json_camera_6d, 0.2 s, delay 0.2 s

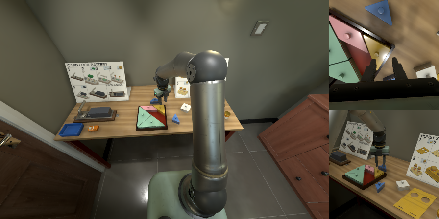R -12 -57 783, 0 66 75, 78 -47 41, 36. Camera 650, 0 -66 -75
{"arm": {"position": [-0.012, -0.057, 0.783], "rotation": [-0.622, -0.589, 0.516, 0.783, -0.468, 0.409], "gripper": 0.036}}

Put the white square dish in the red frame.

{"arm": {"position": [0.085, -0.062, 0.787], "rotation": [-0.454, -0.672, 0.586, 0.891, -0.341, 0.299], "gripper": 0.036}}
